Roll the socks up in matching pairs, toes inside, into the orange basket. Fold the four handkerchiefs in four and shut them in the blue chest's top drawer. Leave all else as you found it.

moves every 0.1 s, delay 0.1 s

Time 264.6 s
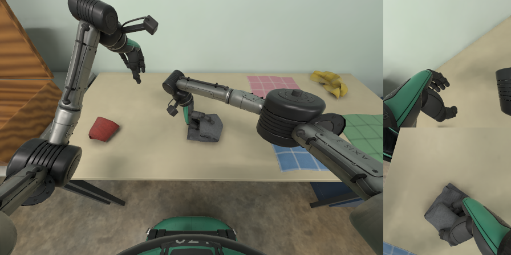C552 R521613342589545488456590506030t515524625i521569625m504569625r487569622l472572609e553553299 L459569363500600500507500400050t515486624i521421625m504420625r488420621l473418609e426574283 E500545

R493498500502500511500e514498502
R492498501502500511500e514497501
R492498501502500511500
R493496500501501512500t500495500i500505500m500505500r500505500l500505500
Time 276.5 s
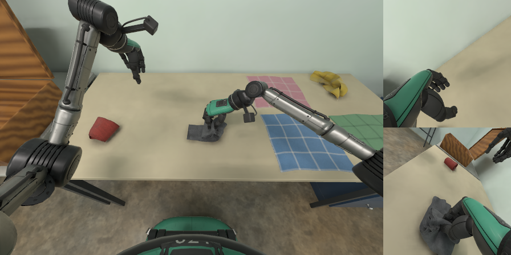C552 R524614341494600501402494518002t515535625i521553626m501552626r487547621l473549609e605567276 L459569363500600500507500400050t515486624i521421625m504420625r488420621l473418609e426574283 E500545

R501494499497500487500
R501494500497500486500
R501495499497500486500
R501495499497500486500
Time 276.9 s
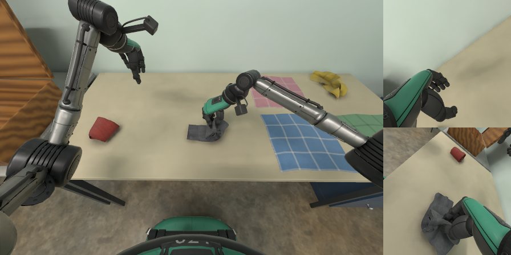C552 R526611341516599497403516518002t515535625i521553626m501552625r487547621l473549609e601563282 L459569363500600500507500400050t515486624i521421625m504420625r488420621l473418609e426574283 E500545

R501496500497499486500
R502496500498499485500
R502496499498500485500
R501496499497500486500
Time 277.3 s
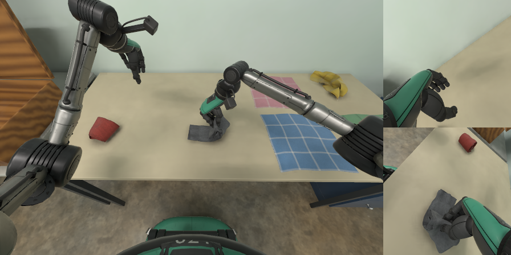C552 R527609341536593493408537516002t515535625i521552626m501552625r487547621l473549609e595560287 L459569363500600500507500400050t515486624i521421625m504420625r488420621l473418609e426574283 E500545

R501496499497500486500
R502497499497500486500
R501498499498500486500
R500499500498500487500
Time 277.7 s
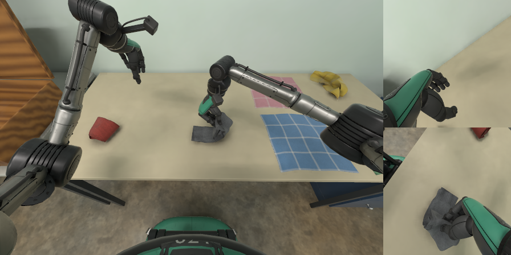C552 R529608340554583490418555514002t515535625i521552626m501552625r487547621l473549609e588557292 L459569363500600500507500400050t515486624i521421625m504420625r488420621l473418609e426574283 E500545

R500500500498500487500
R501500500498500487500e482492509
R500500499497499487500
R500499499497499488500
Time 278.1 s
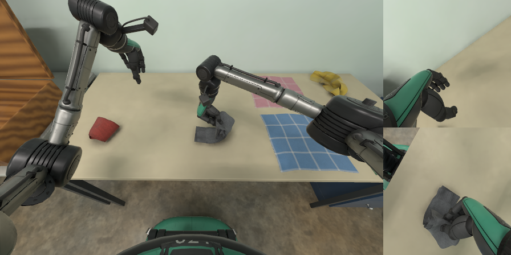C552 R530607340567573488428568513002t515535625i521552626m501552625r487547621l473549609e581554296 L459569363500600500507500400050t515486624i521421625m504420625r488420621l473418609e426574283 E500545

R500500499498500488500
R501500500498500487500
R500500499498500487500
R500501499498500487500e479493505
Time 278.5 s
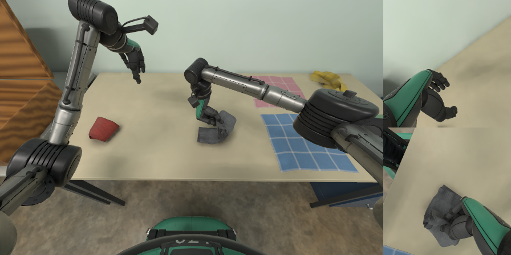C552 R530607340579559486442581510002t515535625i521552626m501551625r487547621l473549609e572552298 L459569363500600500507500400050t515486624i521421625m504420625r488420621l473418609e426574283 E500545

R499503500498500487500e477490505
R498504500498500488500
R497506500498500488500
R497507500498499488500
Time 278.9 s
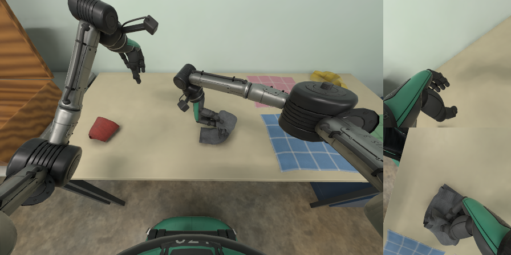C552 R530607340590541484460591507002t515535625i521552626m501551625r487547621l473549609e563550300 L459569363500600500507500400050t515486624i521421625m504420625r488420621l473418609e426574283 E500545

R497507500497499487500
R497505500498500488500
R498503499499500493500
R499501499
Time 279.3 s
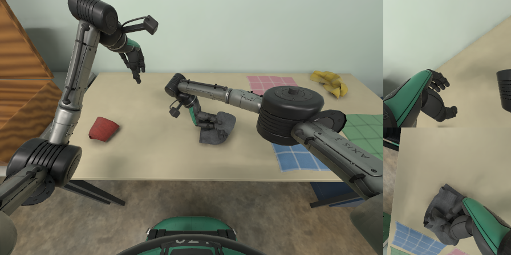C552 R530609340595525483475597504002t516535625i521552626m501551625r487547621l473549609e550552299 L459569363500600500507500400050t515486624i521421625m504420625r488420621l473418609e426574283 E500545

hold
hold
hold
hold
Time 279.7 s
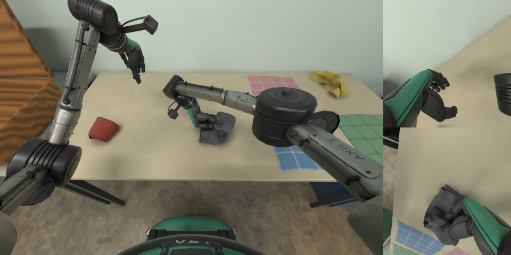C552 R529610340596521483479598503002t516535625i521552626m501551625r487547621l473549609e549552299 L459569363500600500507500400050t515486624i521421625m504420625r488420621l473418609e426574283 E500545

R497500500
R495501500501500501500
R493502499501500502500
R493502499501500502500
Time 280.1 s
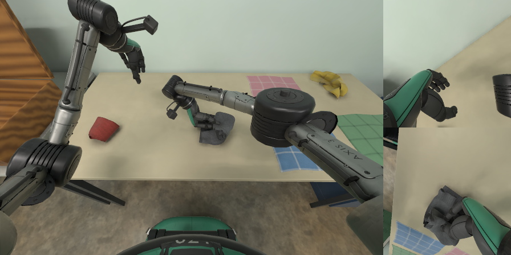C552 R528610340596523483478597504002t516535625i521552626m501551625r487547621l473549609e548552298 L459569363500600500507500400050t515486624i521421625m504420625r488420621l473418609e426574283 E500545

R493501499500499502500
R493501499500499502500
R493502499501500503500
R492503500501500505500
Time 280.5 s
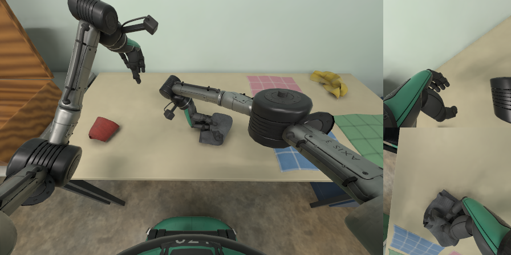C552 R525611339595526484474597504002t516535625i521552626m501551625r487547621l473549609e547552298 L459569363500600500507500400050t515486624i521421625m504420625r488420621l473418609e426574283 E500545

R492504500501500506500
R493503500501500505500
R496502500501501503500
hold
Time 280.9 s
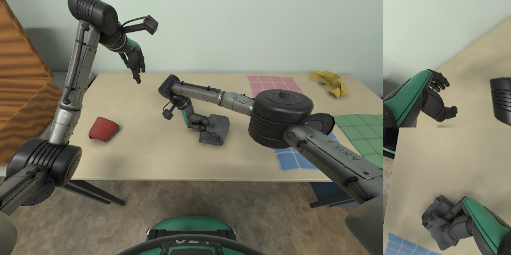C552 R521613339593533484467594506002t516535625i521552626m501551625r487547621l473549609e547553298 L459569363500600500507500400050t515486624i521421625m504420625r488420621l473418609e426574283 E500545

hold
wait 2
Rt506547473
R500499499500500502500t505542478i497476488m503490495r500502501l499502500
R500498499501499503500t502521491i499492496m502500498r500509501l499508501
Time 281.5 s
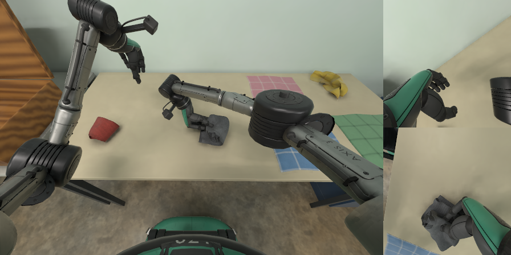C552 R521613339593534484467594506002t516535625i521552626m501551625r487547621l473549609e547553298 L459569363500600500507500400050t515486624i521421625m504420625r488420621l473418609e426574283 E500545

R500498500501499503500t500498498i500511500m502512500r499520502l499516501
R500499500501500503500t499491499i499512499m502514500r500514500l500516500
R500499500500501504500t499489500i499514499m502514501r501508499l501510499
R500499500500500504500i500509499m501507501r501505499l501506499
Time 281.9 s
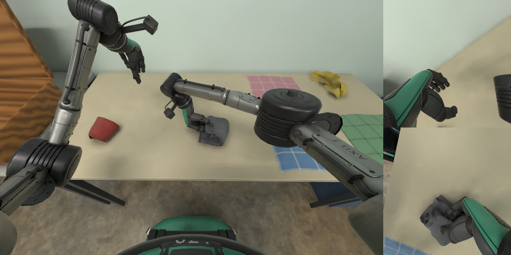C552 R521613339591538485463593507013t515533624i521561626m503562625r487563623l472564610e551553299 L459569363500600500507500400050t515486624i521421625m504420625r488420621l473418609e426574283 E500545

R500499500501500503500t500497500i500503499m500502500
R500499499501500503500t501500500i500499500m500499500
R500499499500500503500
R500499500500500504500t500498500i500502500m500502500r500503500l500503500
